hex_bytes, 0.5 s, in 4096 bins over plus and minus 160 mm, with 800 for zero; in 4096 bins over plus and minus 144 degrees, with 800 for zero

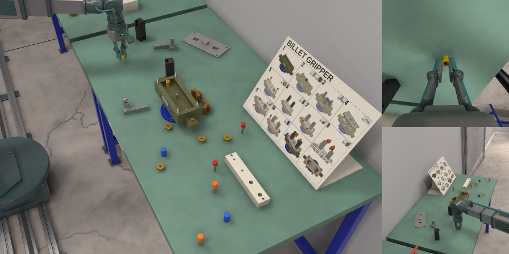R -282 986 1338, 0 100 0, -74 0 -67, 12. Base. Camera 1027, 0 73 69, 100 0 0

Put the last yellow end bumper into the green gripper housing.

C1D85955C7FE7FD840EDE800800800
